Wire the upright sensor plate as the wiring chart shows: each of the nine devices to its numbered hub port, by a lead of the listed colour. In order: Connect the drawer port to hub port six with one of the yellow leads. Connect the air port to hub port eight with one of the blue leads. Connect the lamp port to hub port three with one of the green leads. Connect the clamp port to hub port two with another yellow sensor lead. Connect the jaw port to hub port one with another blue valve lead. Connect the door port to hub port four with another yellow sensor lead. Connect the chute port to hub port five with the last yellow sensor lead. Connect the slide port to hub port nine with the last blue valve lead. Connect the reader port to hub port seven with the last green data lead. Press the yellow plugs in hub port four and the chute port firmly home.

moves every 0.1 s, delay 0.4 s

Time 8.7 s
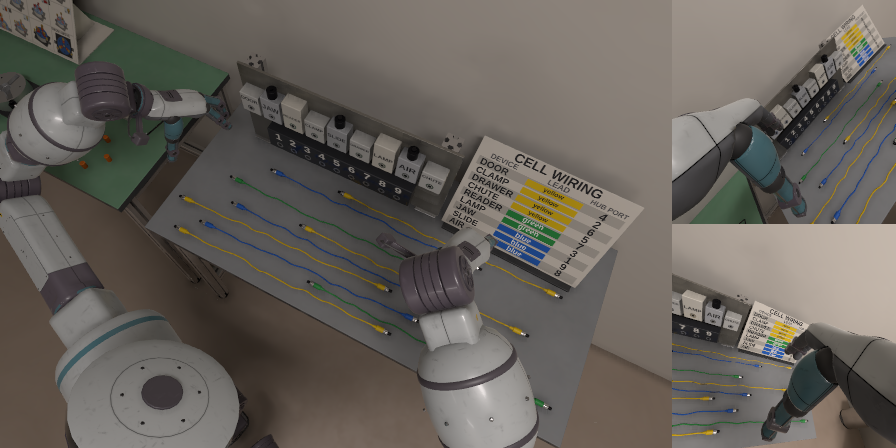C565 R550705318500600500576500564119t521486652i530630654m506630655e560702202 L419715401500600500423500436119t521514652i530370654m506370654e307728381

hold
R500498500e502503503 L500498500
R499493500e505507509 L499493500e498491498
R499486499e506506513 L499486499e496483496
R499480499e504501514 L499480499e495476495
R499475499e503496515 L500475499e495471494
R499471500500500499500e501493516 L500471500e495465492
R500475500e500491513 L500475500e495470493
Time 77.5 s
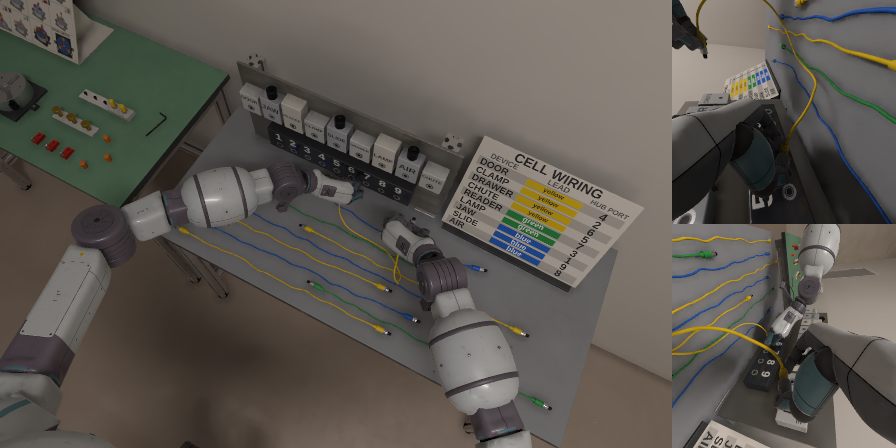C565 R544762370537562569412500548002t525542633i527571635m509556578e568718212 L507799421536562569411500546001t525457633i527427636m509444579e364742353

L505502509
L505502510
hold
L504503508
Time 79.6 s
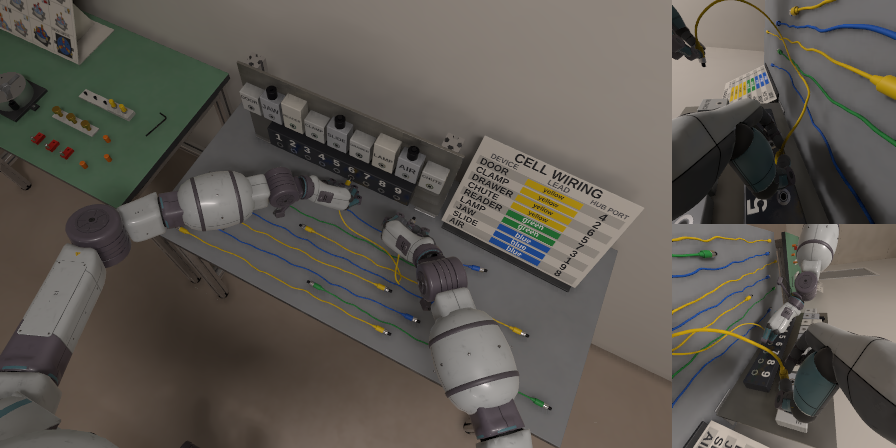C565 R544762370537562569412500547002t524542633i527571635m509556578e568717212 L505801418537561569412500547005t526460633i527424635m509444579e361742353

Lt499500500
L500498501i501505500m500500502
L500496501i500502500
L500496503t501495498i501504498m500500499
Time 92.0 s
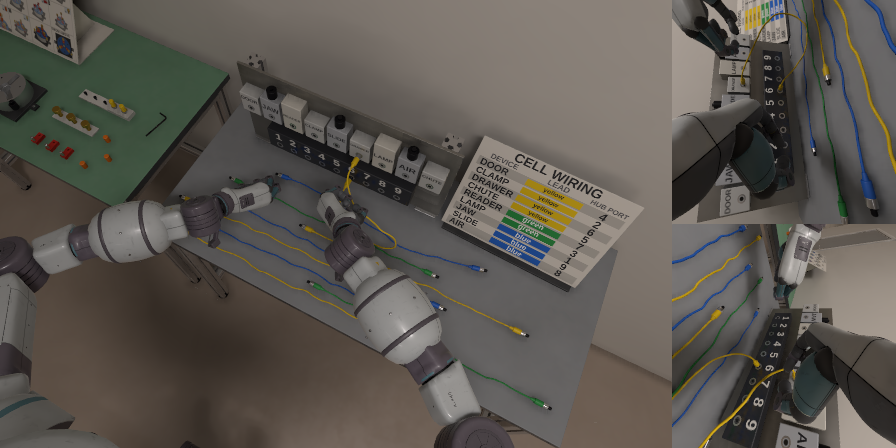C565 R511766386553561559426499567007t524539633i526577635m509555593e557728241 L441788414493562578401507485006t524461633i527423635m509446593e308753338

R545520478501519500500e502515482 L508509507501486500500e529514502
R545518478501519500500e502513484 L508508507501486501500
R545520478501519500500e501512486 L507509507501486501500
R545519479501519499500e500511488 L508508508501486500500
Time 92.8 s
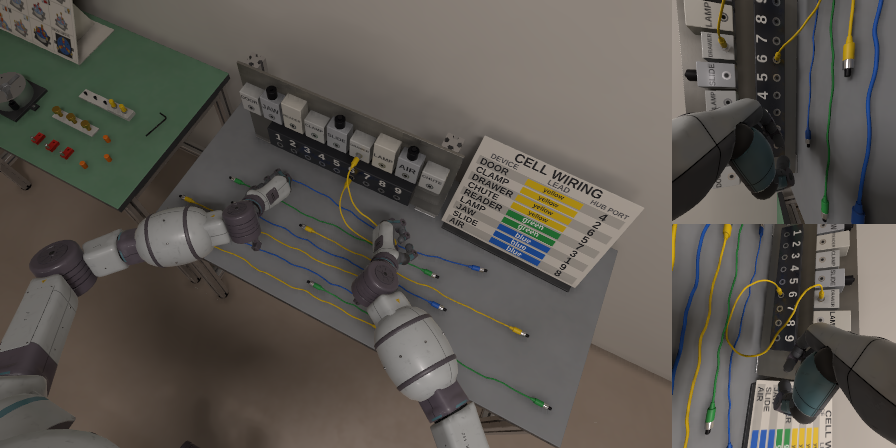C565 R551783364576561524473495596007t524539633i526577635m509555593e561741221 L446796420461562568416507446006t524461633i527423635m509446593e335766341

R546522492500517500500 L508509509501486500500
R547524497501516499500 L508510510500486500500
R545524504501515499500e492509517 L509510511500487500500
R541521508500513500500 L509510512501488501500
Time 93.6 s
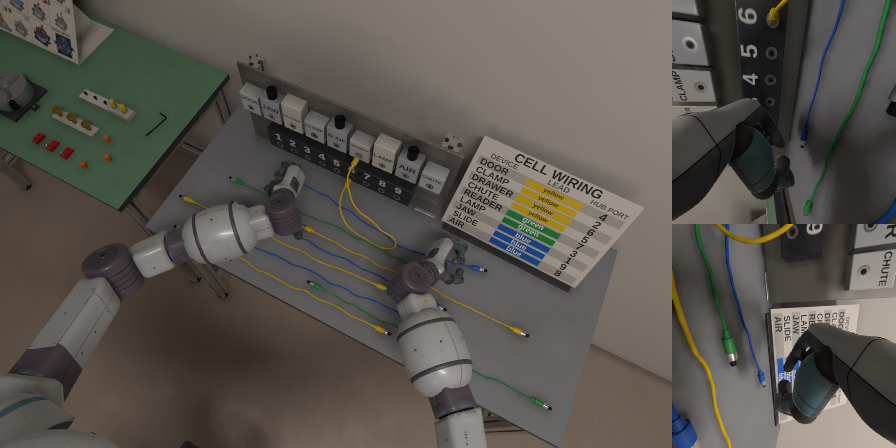C565 R588801355578561489520493598007t524539633i526577635m509555593e559749222 L451803427439562550441507419006t524461633i527423635m509446593e359771341

R508504504 L502503504
hold
hold
hold
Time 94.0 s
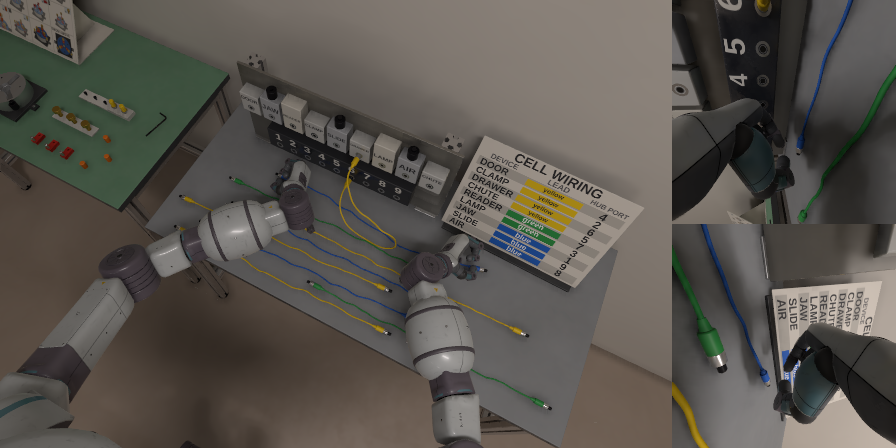C565 R599807359577562482528493596007t524539633i526577635m509555593e555752231 L454807432435561545447506415006t524461633i527423635m509446593e370770340

hold
R500500501
hold
L500500501
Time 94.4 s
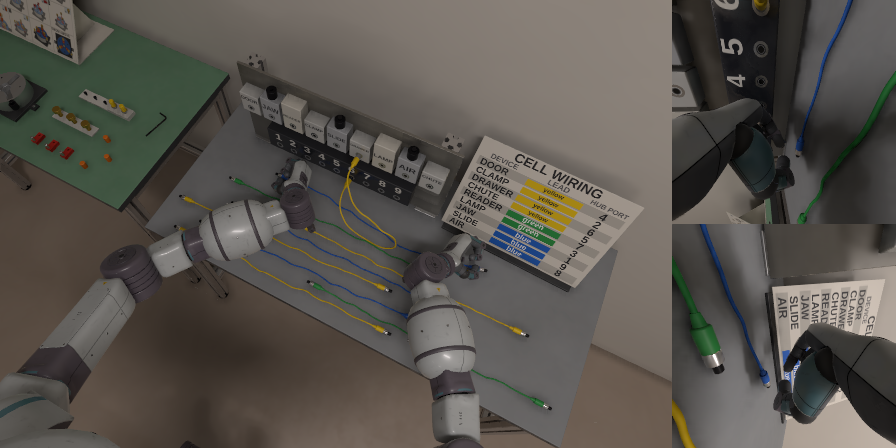C565 R600807359577562482528493596007t524539633i526577635m509555593e554752231 L454808432435561545447506415006t524461633i527423635m509446593e370770340

hold
R500500501
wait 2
R503509499 L500509506
R506517498 L500517512
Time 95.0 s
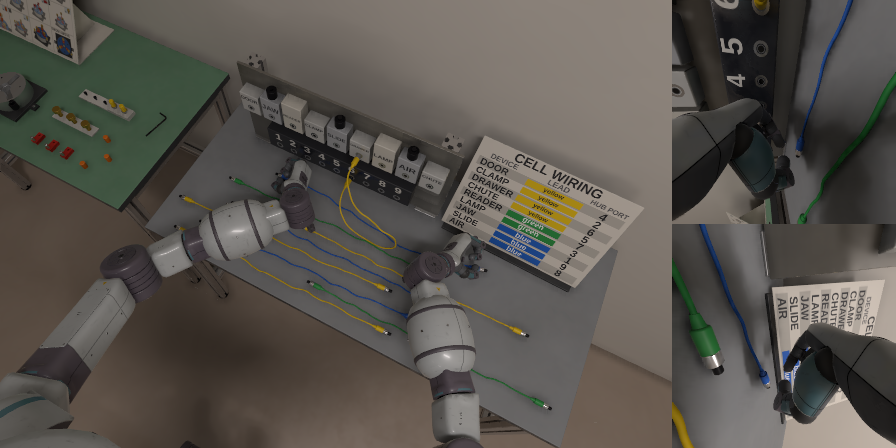C565 R600807359577562482528493596007t524539633i526577635m509555593e554752231 L454808433435561545447507415006t524461633i527423635m509446593e370770340

R507520497 L500520514
R507515498e498502501 L501515513e506498500
R504511499 L501511507
R501509499 L499508503
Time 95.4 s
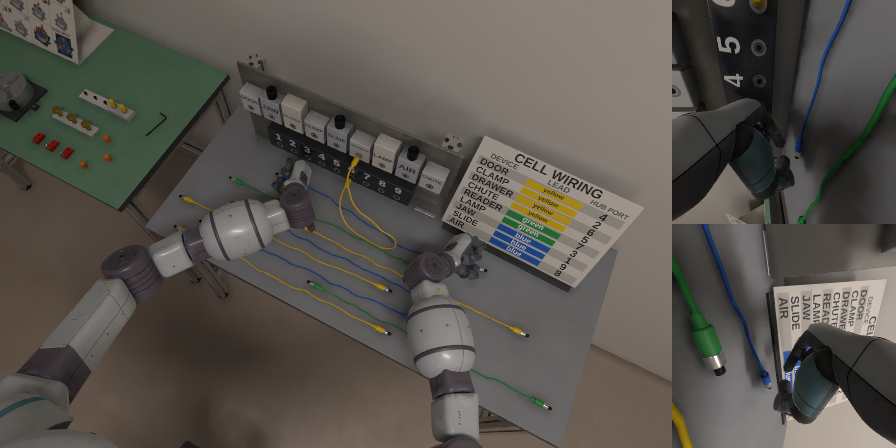C565 R601810359577562482528493596007t524539633i526577635m509555593e554753231 L454811435435561545447506415006t524461633i527423635m509446593e372771339

R499510499 L499509500
R500508500 L499508500
R500506501 L500505500
R500505501499500500500 L500504500
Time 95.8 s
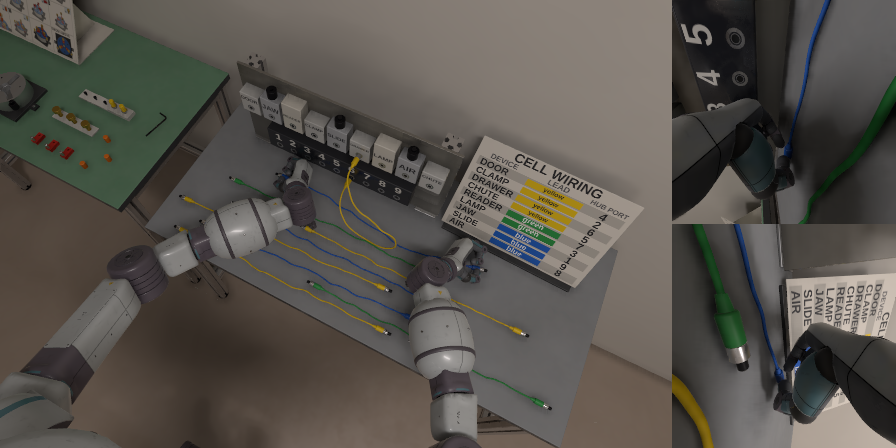C565 R603816358577562482528493596007t524539633i526577635m509555593e553755232 L454817439435561545447506415006t524461633i527423635m509446593e374771339

hold
Rt501500501 Li499501500
hold
Rt501501501i500498500 Lt502499500
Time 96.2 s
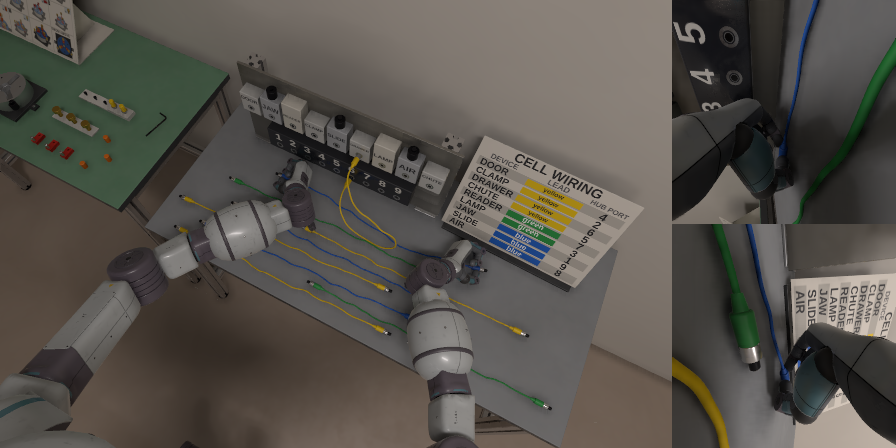C565 R602817358577561482528493596007t523539633i526577635m509555593e552755232 L454818438436561545447507416006t523460633i527422635m509446593e375771338

Rt501504501i501495500 Lt501496500i500505500
hold
Rt501504500i501495500 Li501505500
Rt501500500i501494500 Lt500502500i500501499
Rt501501499i500497499 Lt501497498i501505497m500500499
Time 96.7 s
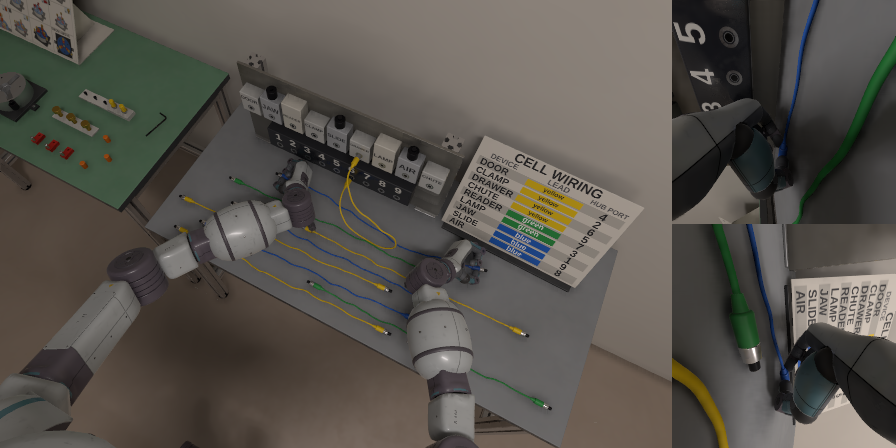C565 R602817359577561482528493596006t523539633i526577635m509555593e552755232 L454818438436562546447507416006t523460633i526423635m509446593e374771338

Rt501506497i501493496m500500497 Lt502492496i502510495m500501496
Rt502512494i503488493m500499496 Lt502487494i502513494
R500504499t502512494i503487493 L500503500t502488495i502511495m500500496
R498499500t502513494m500500496 L500498497i502512495m500500496
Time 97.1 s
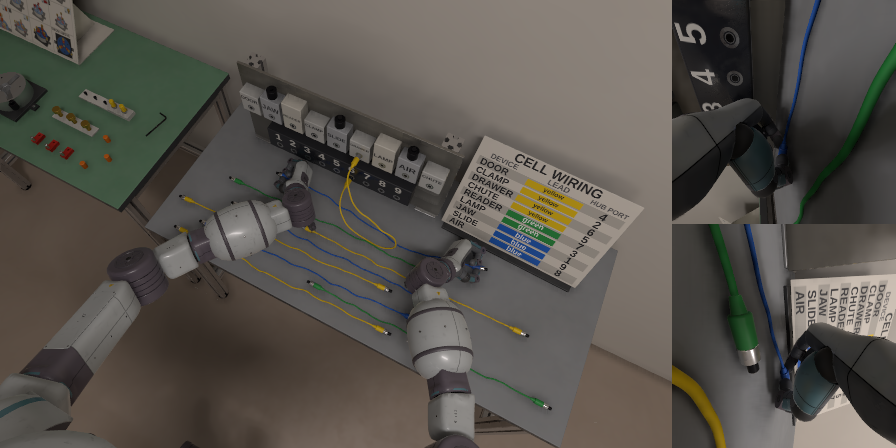C565 R602817359577561482528493596002t524542634i527575636m509555593e552755232 L454818439436562546447507416002t524458633i526425636m509446593e375771339

R496493500m500500496 L501492495t502487494m500500496
R495486501m500500496 L501485492t502489495i502510496m500500496
R494480502t501509496i500490495m500500496 L502481489t501493497i501506498m500500496
R493480502t501505498i500494498m500500496 L501480487t501495497i501504498m500500496
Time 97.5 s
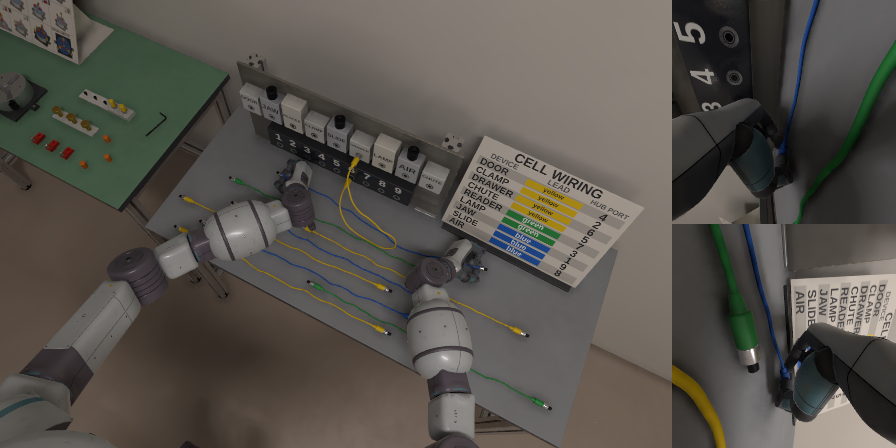C565 R602817359577561482528493596000t524543633i528573635m509554589e552755232 L454818438436562545447507416000t524457632i527427634m509446588e374772339

R493482502m500500496e503491501 L501482488t501494497i501505498m500500496
R496490501500501500500i501494497m500500496 L501490493m500499497
R499496500m500501497 L501497498
R500501500 Li500504498m500498499
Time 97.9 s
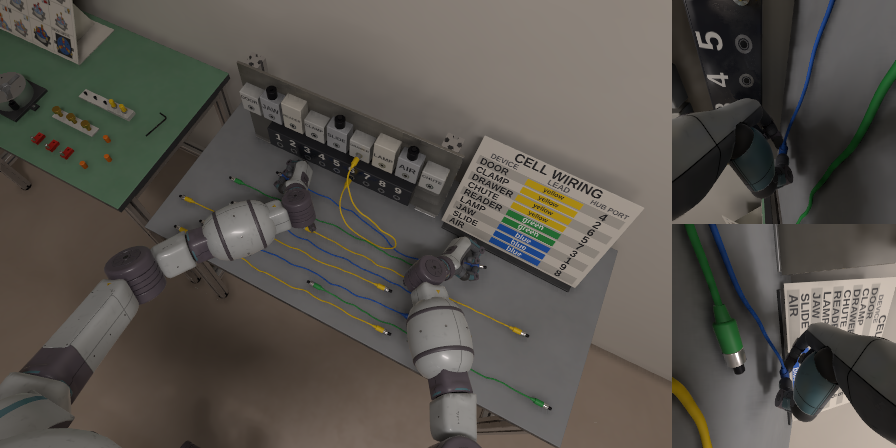C565 R600811359577561482528493596000t524543633i527573635m509554584e553753232 L454812435436562546447507416000t524457633i527427635m509446583e372771339

hold
hold
R492497492 L498498490
R483494482 L495496479e487503500
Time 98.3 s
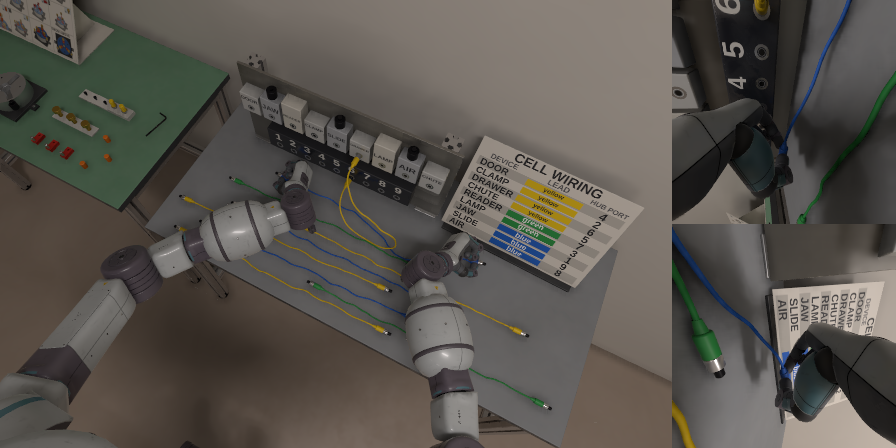C565 R598807360577561482528493596000t524543633i527573635m509554580e554751232 L455808432436562545447507416001t524457633i527427635m509445579e371771339

R475492473 L492493469e481505499
R472490467t501507497i501493497m500501500 L490491463t501493497i501506498e480507498
R470490462t501508496i502492496 L488491459t501491496i501507497e478508496
R470490459t501510495i502490495 L486491457t502490495i502508496e478508496
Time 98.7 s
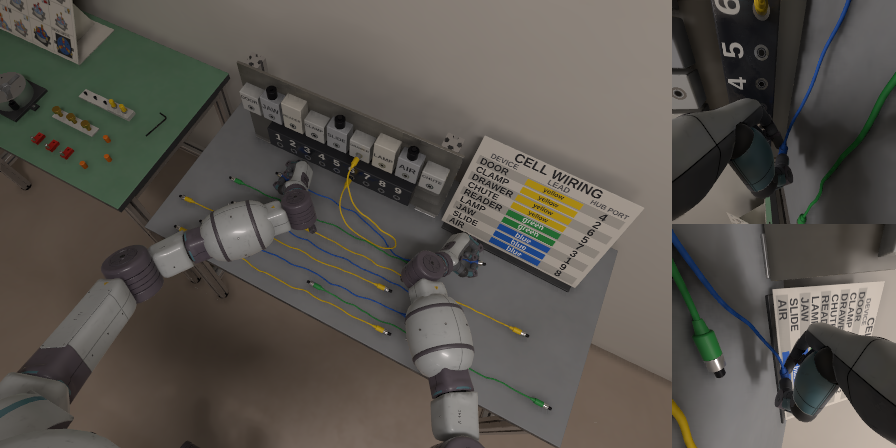C565 R598807359577561482528493596001t524543633i527573635m509555579e554751231 L455807431435561545447507415001t524457633i527427635m509444579e370771339

R471491457t501511494i502489494 L483490456t502489495i502510496e478508495
R472492456t502512494i502488494 L481491456t502487494i502511495e479508495
R474491456t502513493i503487493 L480491457t502487493e479506495
R474492455 L480492457t502485493i502513494e480506495
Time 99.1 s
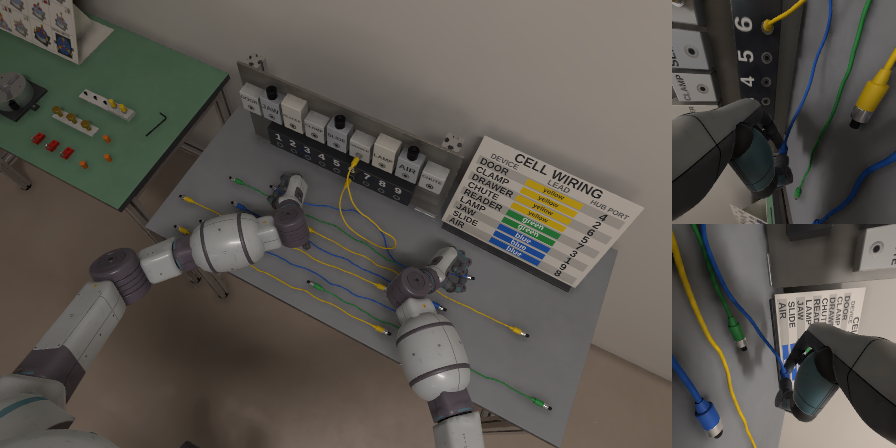C565 R586803346577561483528492596001t524543633i527573635m509556579e559751219 L451804416436562546446507416001t524457633i527427635m509444579e361774339

R475490456i502487493 L479491458e481505494
R474487458 L478489459e482504495
R473479464 L479484461e485501497
R473473472 L481479465
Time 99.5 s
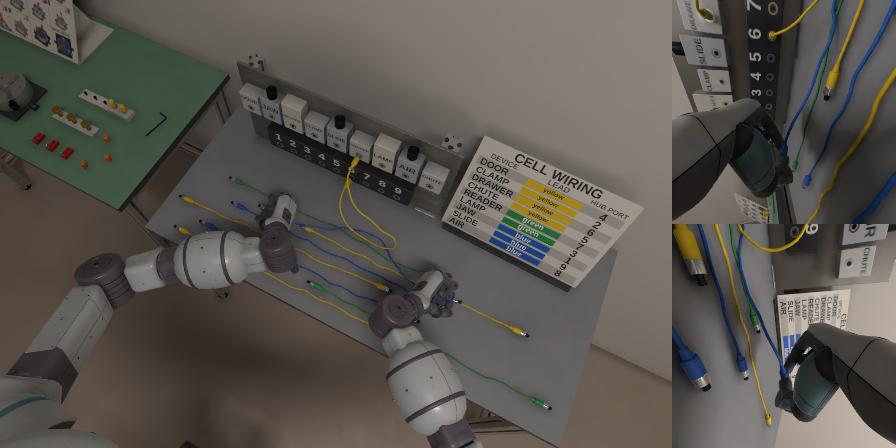C565 R575799328577561483527492596001t524543633i527573635m509556579e563748204 L443800398436562546446508416001t524457633i527427635m509444579e351777336

R478468487 L488473477e499508494
R484469500499500500500 L493471488e512531477
R487470510499499500500 L496471495499500501500e521543468
R486467519499493500500 L498471502499504501500e516529477
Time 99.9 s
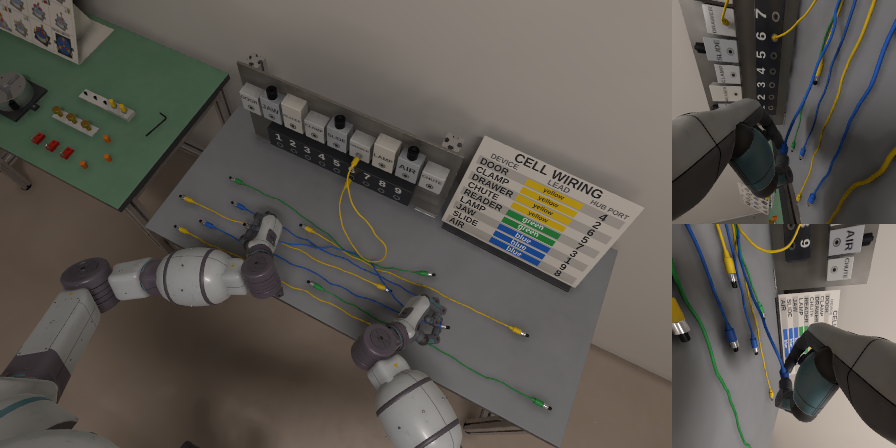C565 R562791309577561483527492596001t524543633i527573635m509556579e565744191 L433794379436562546446507416001t524457633i527427635m509444579e341778334

R482467527498487500500t501509496i501491495m500500499 L501471508500509502500e504506496
R477473535499484500500t501507497i501492496e501490519 L504474511501513502500e493491507
R473485539499482500500t501509496i501491495e499495521 L505480512501515501500
R473495539499481500500t501510495i502490495e498499519 L507484513500517500500
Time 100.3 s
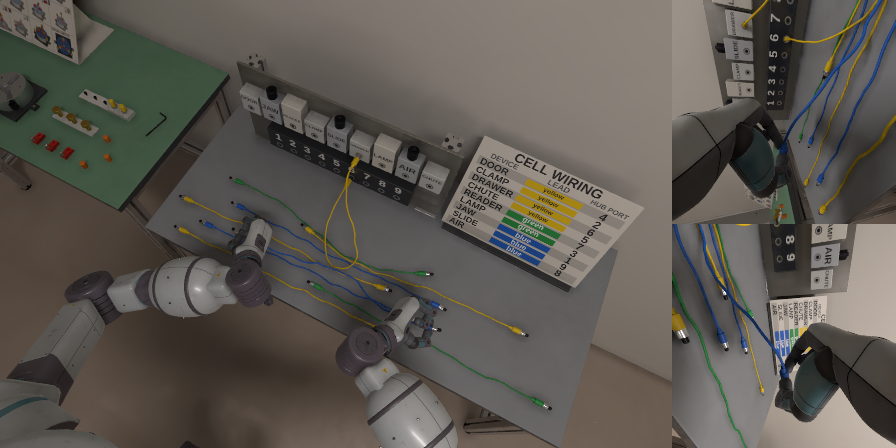C565 R556780309577561484526492596001t524543633i527573635m509556579e566742194 L430783374437562546446507416001t524457633i527427635m509444579e345788327

R473504537499481500500t501512494i502488494e497503516 L509486513500517500500
R474509535500481500500t502513494i503487493e497504514 L510488513500518501500
R474511534500481500500e497504512 L510488514500518500500
R474513533499481500500e497504511 L510492514499518500500
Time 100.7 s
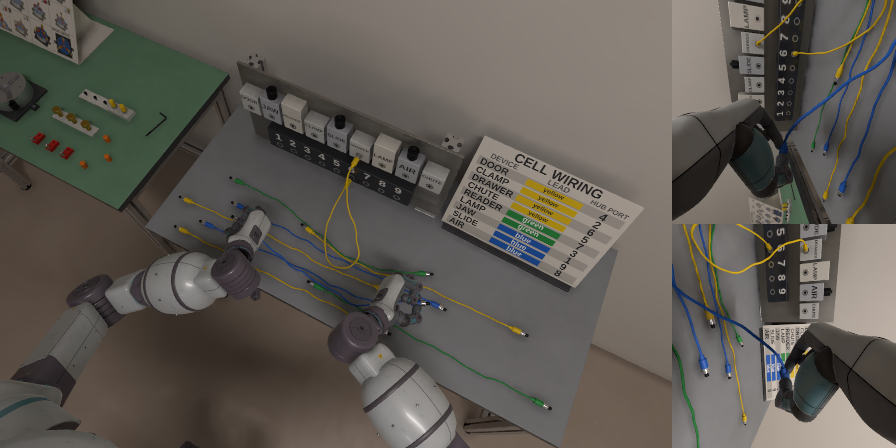C565 R545768325580561502502495600001t524543633i527573635m509556578e566738204 L433772379446561558430506428001t524457633i527427635m509444579e342786328

R474513533499480500500e496504512 L511493514499517500500
R474513533500480501500e497503512 L511495514499518500500
R475514533500480501500e497502513 L511497514499518500500
R477514534499481501500 L512496515499518500500
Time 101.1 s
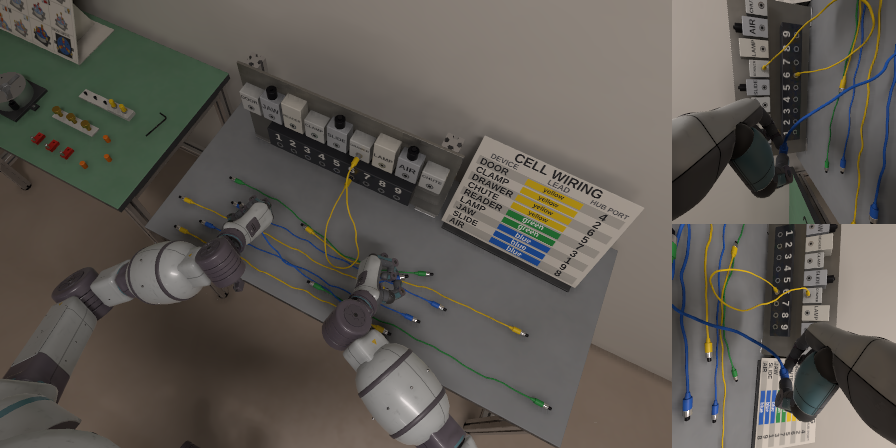C565 R534772341577560522475497597001t524543633i528573636m509556578e564740211 L438767385461560569415504448001t524457633i527427635m509444579e334782330

R478514536499481500500 L512497515499518500500
R481516538500480500500 L512499514499518500500
R485517540500480501500 L512499514500518500500
R494519542499481501500 L513499514500518499500
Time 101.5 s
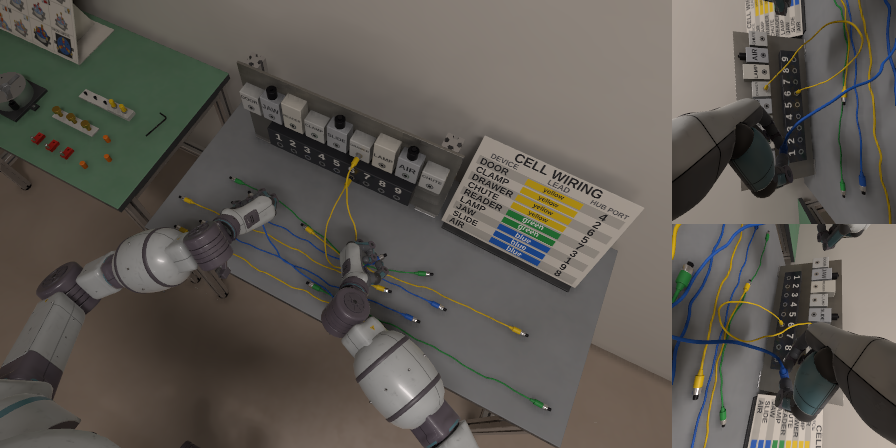C565 R523777355568560541450498587001t524543633i528573636m509556578e563741218 L443765391478561576404502471001t524457633i527427635m509444579e328777332

R501521544499481501500e495480528 L512499515499518500500
R509521541499483501500 L512500514499517500500
R515518537499485501500t502514493i501486492 L511499513499515500500
R518518534500488501500 L512500512499515500500
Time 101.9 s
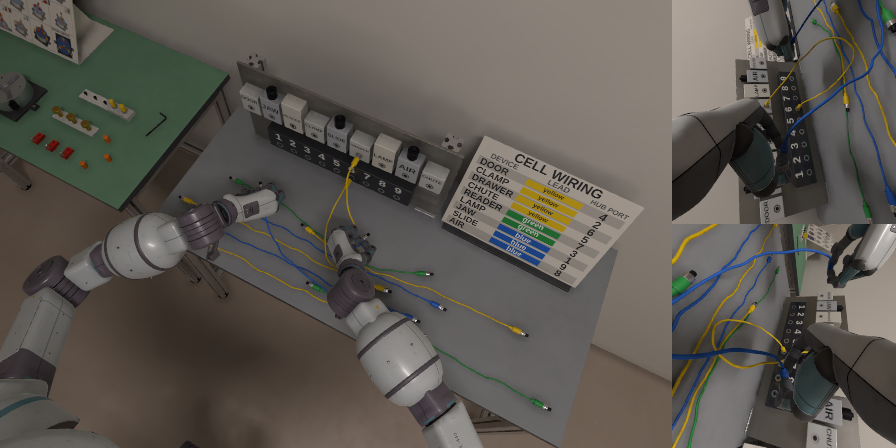C565 R515783373555561557428500570001t524543633i528573636m509556578e560740228 L449763397497560580400501495001t524457633i527427635m509444579e323771334

R521516535 L513499514499517500500
R520516532500498500500 L514500516499518500500
R516514528 L514500518499517500500
R513510522e486484526 L514500516499515500500
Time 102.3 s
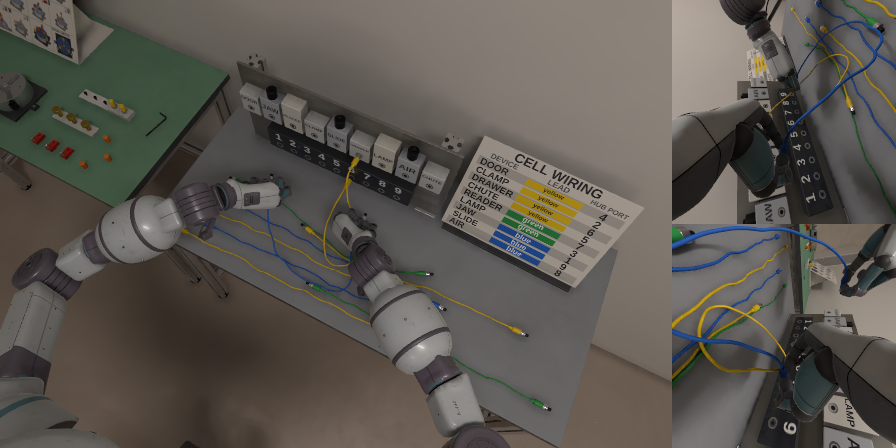C565 R518791390541562567414501552001t524543633i527573635m509556578e557727240 L455763402514561578402500518001t524457633i527427635m509444579e321765337

R510507516 L512499513499512500500
R507505509t502513494i503488494 L509498508499509500500
Rt501508496i501491496
R501500501t501507497i501493497 Lt502487493i502511495
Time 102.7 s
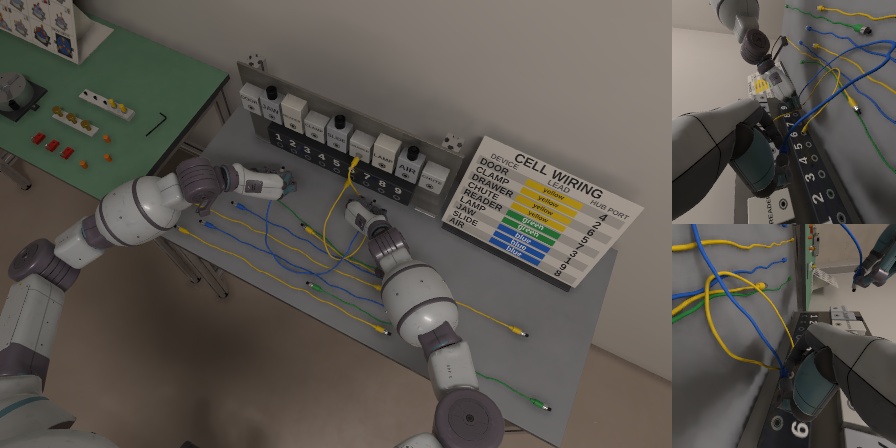C565 R524797402538562569412500548001t524543633i527573635m509556578e552719251 L461763408530562573408499538001t524457633i527427635m509444579e323760340

Lt501491495i501507497m500500499
Lt501493496i501505498
hold
hold
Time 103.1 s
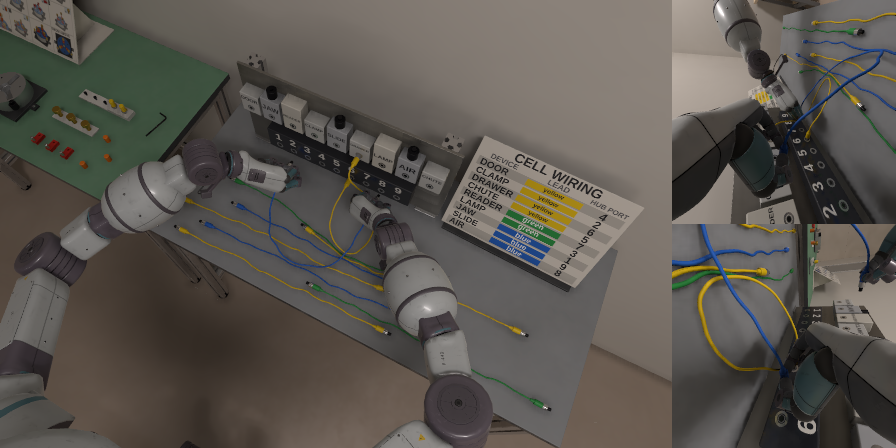C565 R527799406538562569413500549001t524543633i527573636m509556578e550720255 L465763411539562568413499550001t524457633i527427635m509444579e327758343

R500501499e500497501
Re500497501
hold
hold
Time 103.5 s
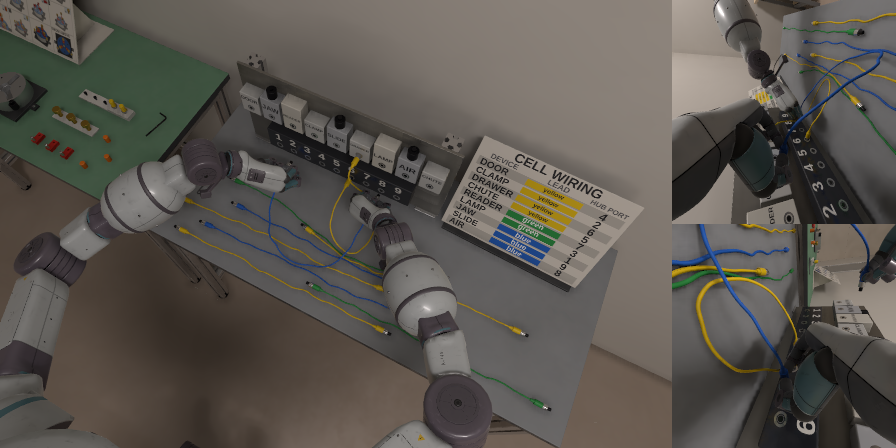C565 R527799406538562569413500549001t524543633i527573636m509556578e550720255 L465763411539562568413500550001t524457633i527427636m509444578e326758343

hold
R502500503
R503500505
R503500506
